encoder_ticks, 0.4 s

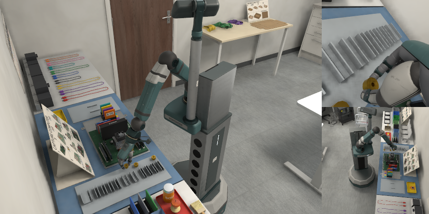R joints -90 38 109 -4 0, 42 575 42, 0 0 -100, 0 100 0, 9, tips 15 30 124, 16 64 125, 7 44 66. Torso joints 602. Base. Camera -748 1117 1064, 58 -59 -57, -72 -70 -1
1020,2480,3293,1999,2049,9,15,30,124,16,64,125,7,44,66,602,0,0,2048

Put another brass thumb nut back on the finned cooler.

1087,2346,3374,2047,2049,0,16,37,123,16,57,124,7,45,64,602,0,0,2048
